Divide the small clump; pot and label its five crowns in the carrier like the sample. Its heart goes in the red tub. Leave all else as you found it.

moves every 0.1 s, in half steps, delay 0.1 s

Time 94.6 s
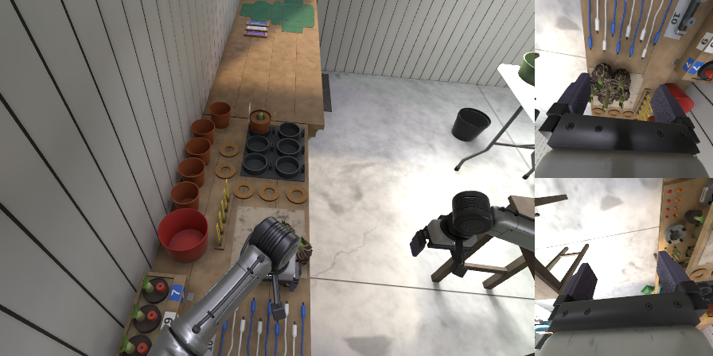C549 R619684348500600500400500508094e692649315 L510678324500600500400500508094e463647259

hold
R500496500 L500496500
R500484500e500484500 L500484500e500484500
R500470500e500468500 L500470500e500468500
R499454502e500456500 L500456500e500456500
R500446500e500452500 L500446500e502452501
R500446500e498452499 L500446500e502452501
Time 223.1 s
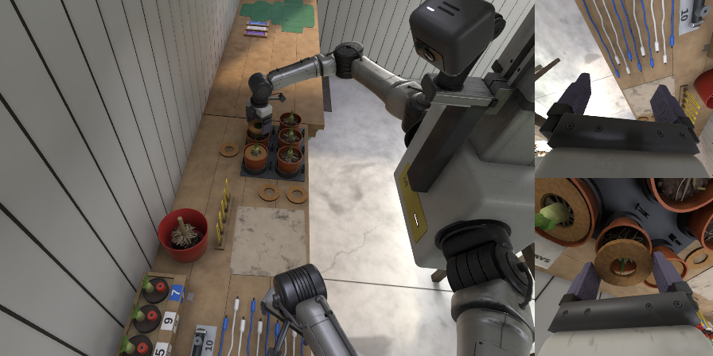C549 R503710496500600500565500424082e581643513 L521681303500600500418500557093e556614232

R500542500500500500512
R500524500
R500508500
hold
hold
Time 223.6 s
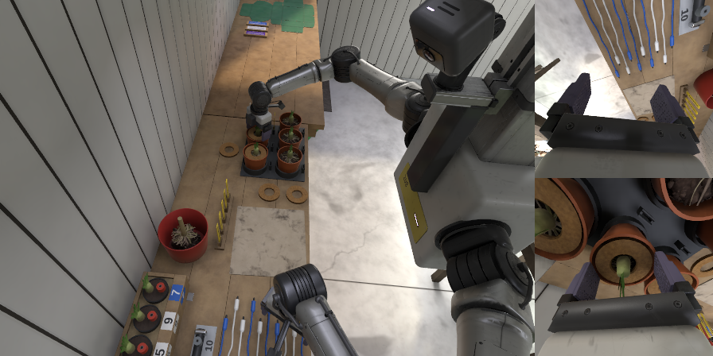C549 R503717496500600500565500424086e579646512 L521681303500600500418500557093e556614232

hold
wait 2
R500478500
R498454499500498500500
R491432492500488500500e502474504
R481428482500478500500e485472497
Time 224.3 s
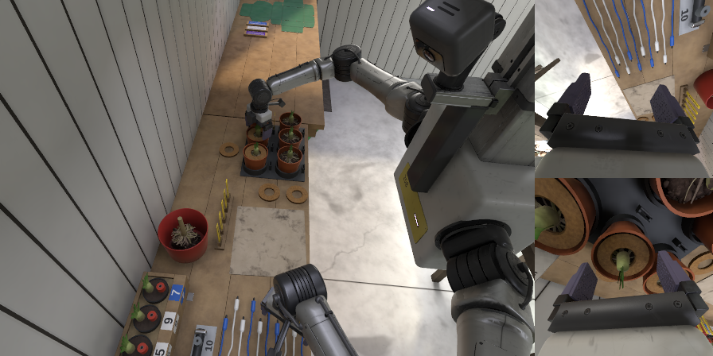C549 R503713495500600500565500424094e580645512 L521681303500600500418500557093e556614232

R459438463500468500500
R442458450500464500500
R428484442500462500500
R422510451501462498500
R426538467500462500500
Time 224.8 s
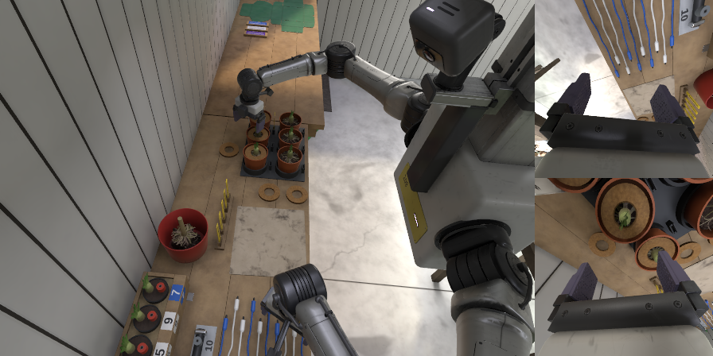C549 R492700486500600500583500445094e570641507 L521681303500600500418500557093e556614232

R431558488500462500500
R446574512500462500500
R458580527502462501500
R473580540501464503500
R483572544501468503500
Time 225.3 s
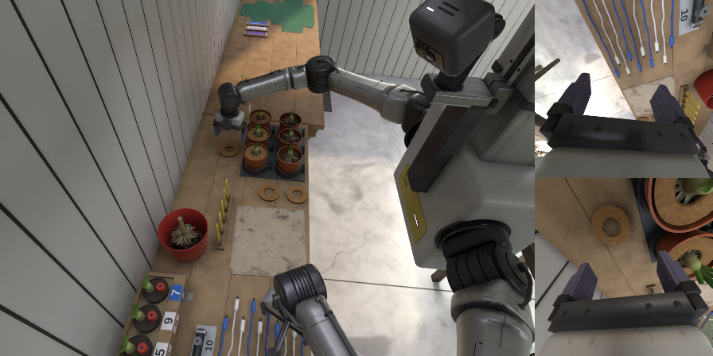C549 R476715484501600500597499476094e554649495 L521681303500600500418500557093e556614232

R491558535500480500500e487524477
R497542519500490500500
R500522507
hold
R501502503502500501500
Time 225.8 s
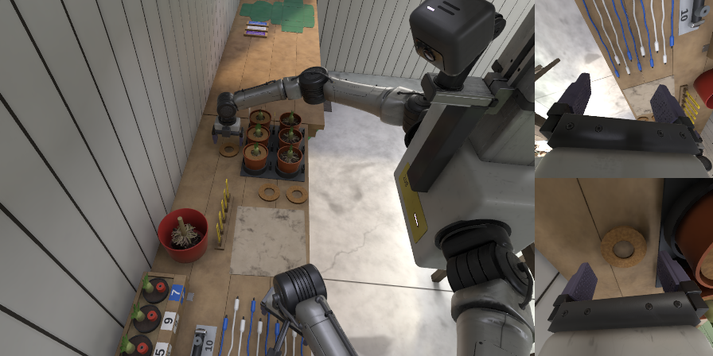C549 R473728491500600499600500492094e551655490 L521681303500600500418500557093e556614232

R499500502
hold
hold
R500514500
R500530500
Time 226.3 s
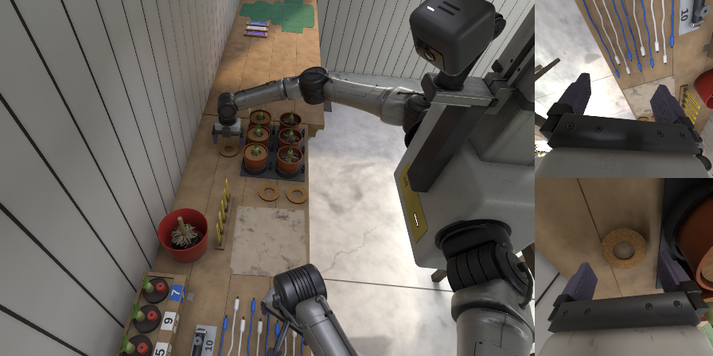C549 R473728491500600500600500492094e551655490 L521681303500600500418500557093e556614232

R500542500
R500542500
R500536500
R500530500
R497518501
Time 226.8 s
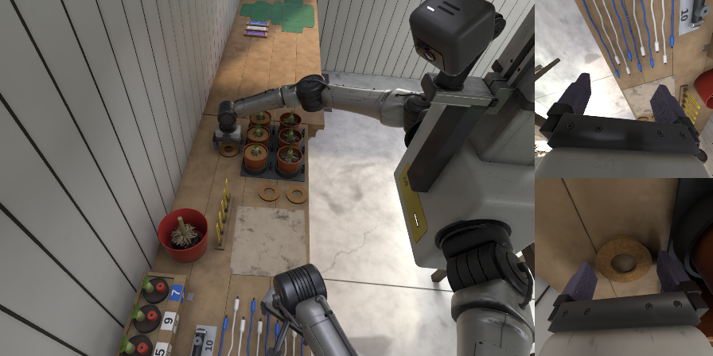C549 R473738491500600500600500492094e549661486 L521681303500600500418500557093e556614232

hold
R500500500
R502500501500500500497
hold
hold
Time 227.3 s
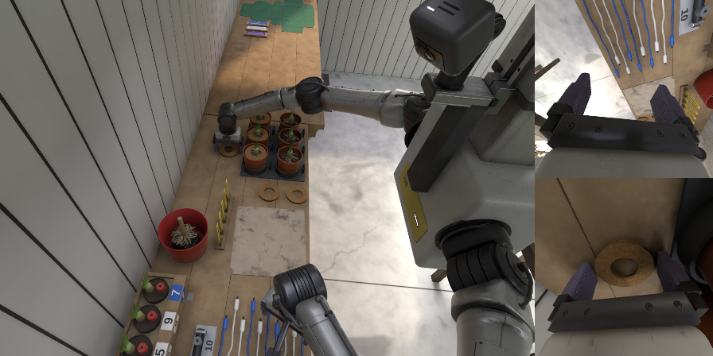C549 R473739491500600500600500492094e548662485 L521681303500600500418500557093e556614232

hold
R500500500500500500497
hold
R500500500500500500497
hold
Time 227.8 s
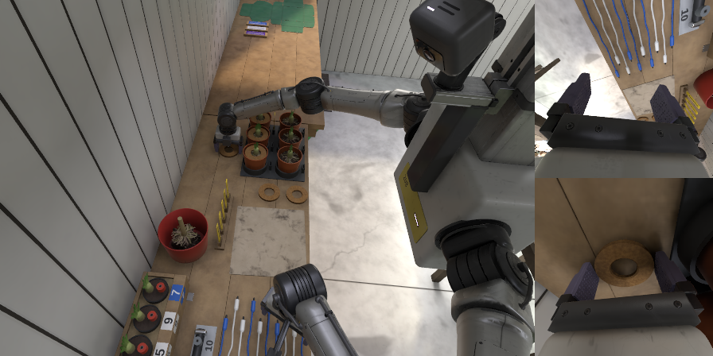C549 R473739491500600500600500492085e548662485 L521681303500600500418500557093e556614232

R500500500500500500497
hold
R500500500500500500497
hold
R500498500
R500488500
R500478500
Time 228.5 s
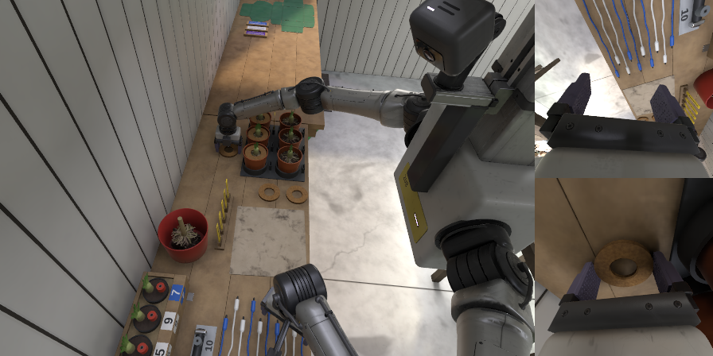C549 R473739491500600500600500492082e548662485 L521681303500600500418500557093e556614232

R499470502
R500470500
R500480500
R500492500
hold
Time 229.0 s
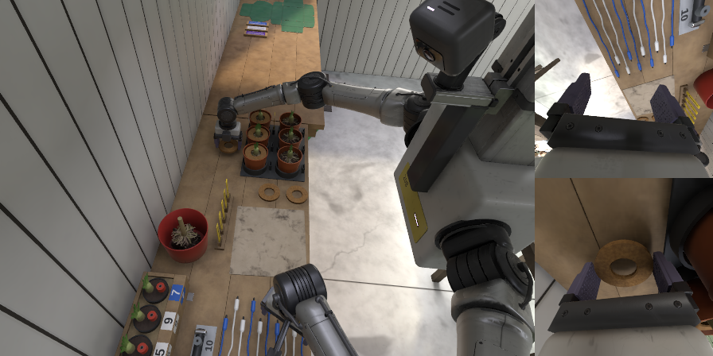C549 R473733491500600500600500492082e550659488 L521681303500600500418500557093e556614232

hold
R497478508500504500500
R495454518500510500500
R495424530500518500500e506456521
R499408538500522500500e508448527
R510400543500524500500e522446536
